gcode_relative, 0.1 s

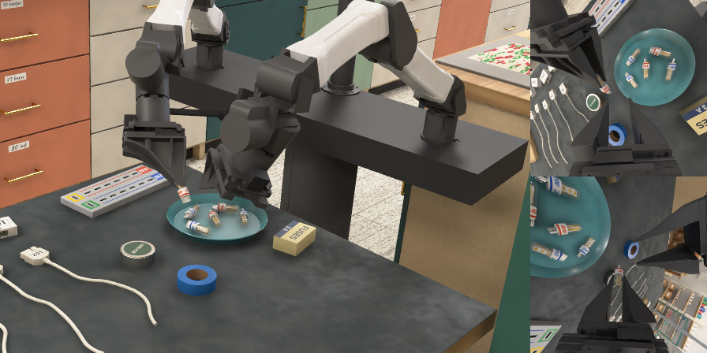R 583 96 103, 49 53 -70, 44 54 72, 15. L 570 152 112, 13 -49 -86, -82 43 -37, 34. Camera 1528 945 697, -74 -53 -41, -61 79 8

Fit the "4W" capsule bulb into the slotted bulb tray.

T1 G91 G1 X1.1 Y-29.4 Z-0.2 A-7.9 B-0.5 C3.3 S10.9
T2 G91 G1 X-8.6 Y-3.3 Z-2.3 A2.6 B-4.0 C-9.1 S34.0
